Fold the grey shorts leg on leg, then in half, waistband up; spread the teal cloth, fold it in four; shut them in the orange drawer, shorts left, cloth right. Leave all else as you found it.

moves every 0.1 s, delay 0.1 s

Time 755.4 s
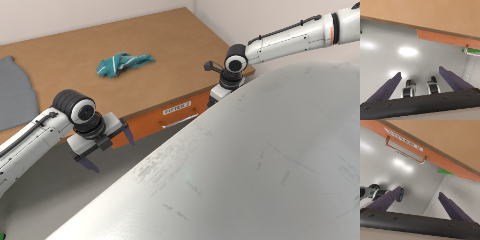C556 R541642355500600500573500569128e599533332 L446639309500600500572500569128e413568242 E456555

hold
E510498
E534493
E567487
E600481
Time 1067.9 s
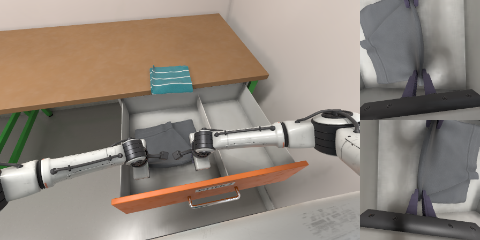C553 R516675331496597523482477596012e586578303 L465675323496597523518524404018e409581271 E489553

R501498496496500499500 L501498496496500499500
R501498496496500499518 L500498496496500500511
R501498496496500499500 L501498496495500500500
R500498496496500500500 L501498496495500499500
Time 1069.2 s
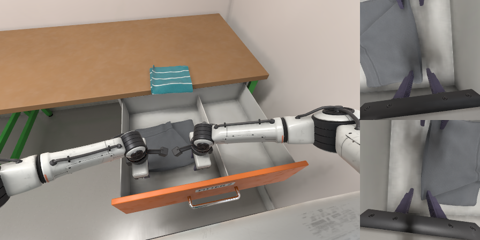C553 R517674326498599510482490598044e586576304 L466674318498600510518510402044e409580272 E489553

R502495492493500499500 L502496492493500499500
R501493497496500499500 L501493496
R500490500 L500489499499500500500
R499486501 L500486502
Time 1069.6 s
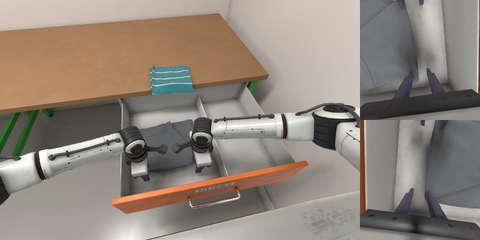C553 R518671322500600500482500598044e585575305 L467671314500600500518500402044e409579273 E489553

R500483502 L499483503
R499481503 L499480503
R499480504e503488505 L499480504
R499481505502500500500 L500481505501500500500
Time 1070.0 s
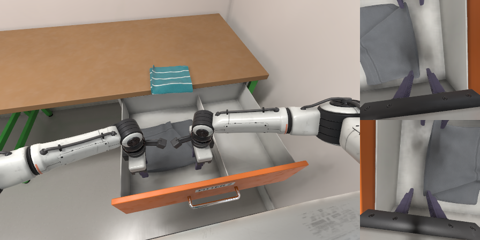C553 R517663323500600500482500598044e587573306 L466663315500600500518500402044e407576274 E489553

R499482506503500500500 L499483505502500500500
R499483506503500501500 L499483507503500501500
R498483508503500501500 L498483508504500501500
R499484508503500500500 L498484508503500501500
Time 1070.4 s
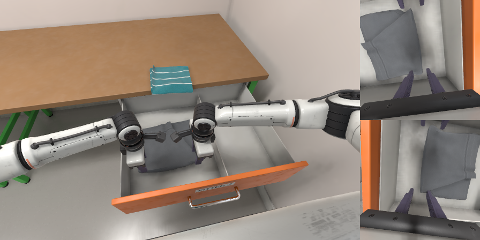C553 R517656326499600504482495598044e588568307 L466656318499600504518504402044e406573275 E489553

R498485509503500500500 L498485509503500500500
R498485510503500501500 L499485509503500500500e498490505
R499487509502500501500 L499486508502500501500
R499488508502500500500 L499487509502500501500
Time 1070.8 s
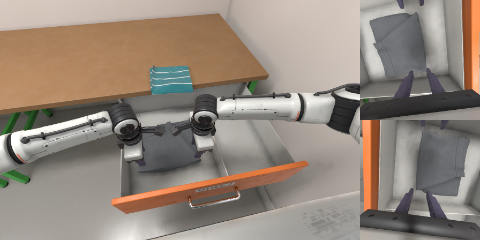C553 R516649330498600509482491598044e589565308 L465649322498600508518509402044e404569276 E489553

R498489509502500500500 L498489509502500500500
R497489508502500500500 L498490509502500500500
R498491508502500500500 L499491508502500500500
R499491508502500501500 L499491508502500501500
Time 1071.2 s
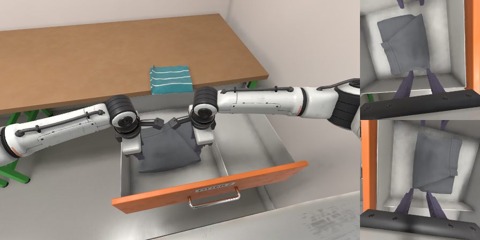C553 R515644333498599512482488598044e589563309 L465644325498599511518511402044e404566277 E489553

R500494506 L498494506502500501500
R500497502501500500500
L500500500
hold
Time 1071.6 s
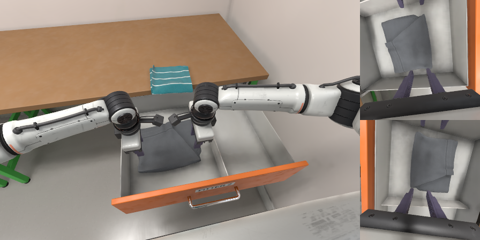C553 R515642335498599514482486597044e589562310 L464642327497599513518514403044e403565278 E489553

hold
R500497504502500500500 L502496504502501500500
R499491511506500501500 L504490511506501499500
R499487516508500502500 L505486515509501499500
R499486517509500502500 L505486517510501500500
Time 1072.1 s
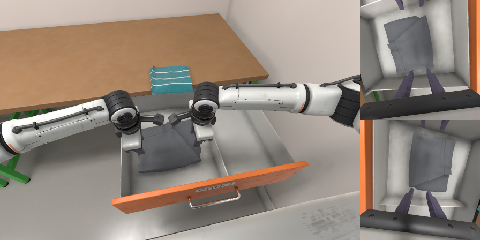C553 R515640337497598518482482597044e590562310 L465640329498598517518518403044e403565278 E489553

R499485518510500502500 L506486518510501500500
R499485519510500502500e504492501 L507485519510501500500
R498486520511500502500 L507485520512501499500
R498486520512500502500 L507486521513502499500
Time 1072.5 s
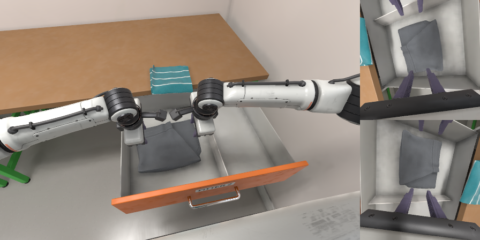C553 R514634345494595532483468593044e592559310 L468634337498595532516532407044e403563279 E489553

R498486521513500502500 L507487522513502500500
R498487523514500503500 L507487523514501500500
R499490523514500503500 L507489524515501499500
R498491523515500503503 L508491524516502499503
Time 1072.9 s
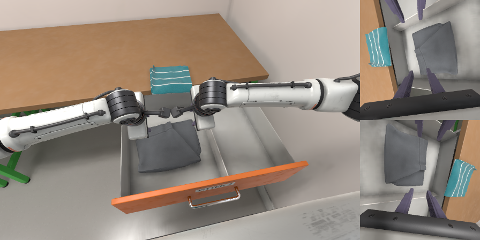C553 R513628355491587549484450585044e593558309 L471628347499587550514550414044e404563279 E489553

R497493523516500503500 L507493524517502500500
R497496522516500503500 L507495524517502500500
R497498522516500502500 L506497523516503500500e504508498
R496499521516500503500 L506498522516503501500e505509498
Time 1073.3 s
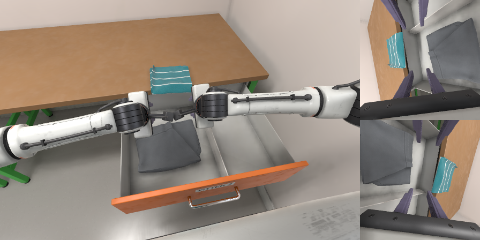C553 R513625363488575565487433573047e594561308 L473625356501574567513567426044e405566279 E489553

R497501520515500503500 L506501520516503501500e506512497
R498503518515500503500 L506503519515503501500
R498503517514500502500 L505503519515502501500
R497505515513500502500 L504504517514502501500
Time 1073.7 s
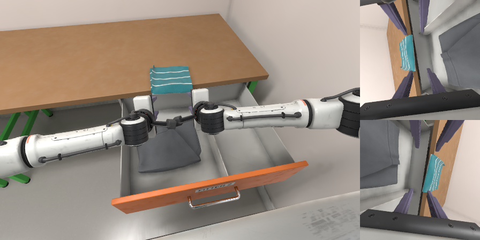C553 R511625374485555582491416554047e593567306 L476625367504554584509584446047e408571278 E489553

R497506514513500502500 L504506514513502501500
R498507512512500502500e492513497 L503507513512502501500
R497507511511499502500e491511498 L503507512511502501500
R498507510510500502500 L503507512510502501500
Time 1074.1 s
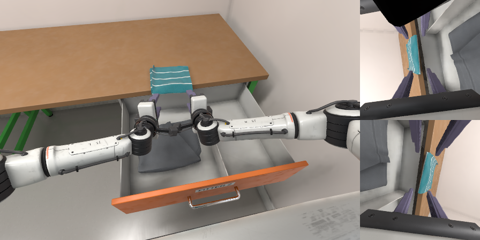C553 R510627379484540590493408539047e589573304 L478627373505539592506592461047e412578276 E489553

R498508509509500502500 L503508510510502501500
R498508509509500502500 L502509509509502501500
R498507506507500501500 L501507506506501500500
L501503503503501500500
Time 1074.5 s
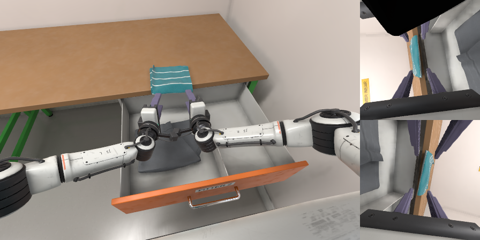C553 R509631384482524596496403523047e585579303 L479631378508523597503597477047e418583274 E489553

hold
hold
hold
R500500504 L499500504
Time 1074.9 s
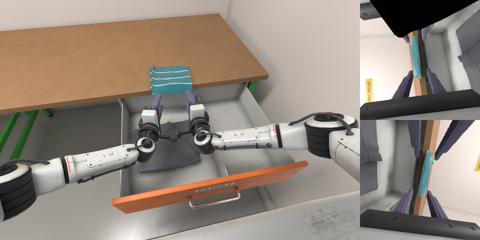C553 R509632384482521596496402521047e583580302 L479632379509520598503598479047e419584274 E489553

R500500508 L499499509
R500500511501500500500 L499499512501499500500
R499500513 L499500513
R499500515501499500500 L498501514501500500500
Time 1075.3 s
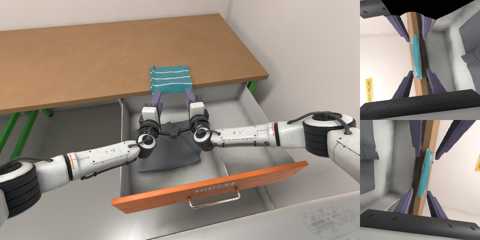C553 R509632388483520596496402520047e582580303 L479631383508519598503598480047e421584275 E489553

R500499515 L498500516501500500500
R500500514501500501500 L498500515501500500500
R499500513 L499499514501500500500
R499500512501500500500 L498500512
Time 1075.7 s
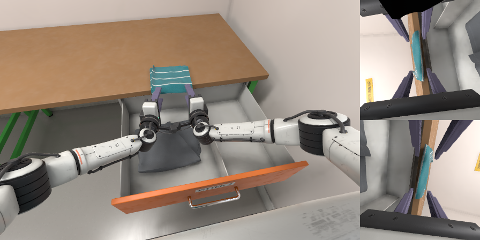C553 R508632394482519597497402518047e580580304 L478631389508518598503598482047e425584277 E489553

R500499510 L500500510501500500500
hold
R500500501 L500500501
hold
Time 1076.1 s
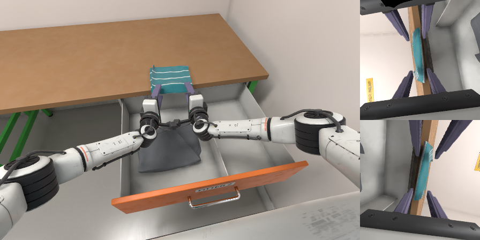C553 R508632398482518597497402518047e578580304 L478631393508517598503598483047e429583278 E489553

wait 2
R499500501 L500500501
R499500503 L499501503
R499500503 L500500503
R499500503 L500500503
